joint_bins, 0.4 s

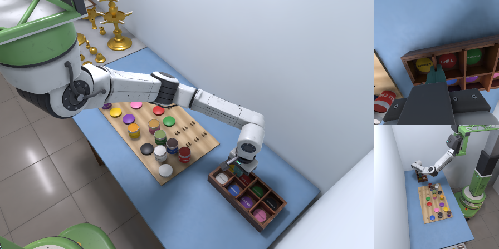R joints -18 53 91 76 -54 -81 -62, 750 -239 52, 0 0 -100, 3 -100 0, 4. Torso joints 554. Base. Camera 279 -462 935, 42 47 -78, 77 -64 3

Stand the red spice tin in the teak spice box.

128 128 128 128 128 128 128 60 128 128 128 128
